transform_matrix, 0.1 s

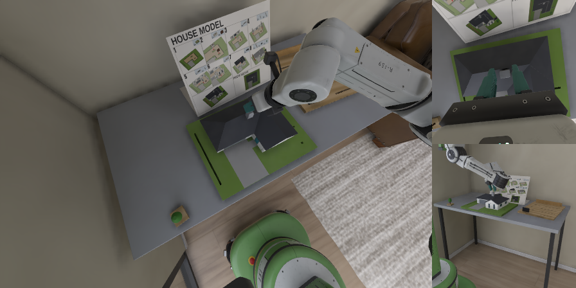R 692 -82 944, 44 0 -90, -2 -100 -1, 35. Base. Head -29 69. Camera 492 168 1348, 32 -17 -93, -48 -88 0
matrix: 0.897 -0.024 0.440 0.692 -0.024 -1.000 -0.004 -0.082 0.440 -0.007 -0.898 0.944; gripper: 0.035
base: 0.000 0.000 0.000
head: -0.498 1.199

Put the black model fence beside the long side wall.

matrix: 0.893 -0.102 0.439 0.691 -0.095 -0.995 -0.039 -0.099 0.440 -0.007 -0.898 0.978; gripper: 0.024
head: -0.499 1.197
